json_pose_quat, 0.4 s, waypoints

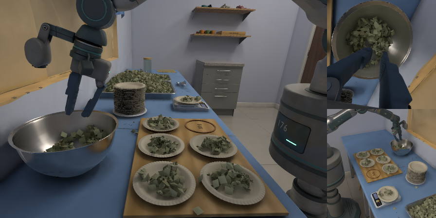R 825 70 175, 33 2 -94, 94 8 33, 24. Base. Camera 617 531 342, -6 -94 -33, -100 5 3
{"arm": {"position": [0.825, 0.070, 0.175], "rotation": [0.116, 0.667, 0.726, 0.122], "gripper": 0.024}, "base": [0.000, 0.000, 0.000]}

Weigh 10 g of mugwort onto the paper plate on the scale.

{"arm": {"position": [0.832, 0.070, 0.156], "rotation": [0.119, 0.697, 0.698, 0.116], "gripper": 0.033}}
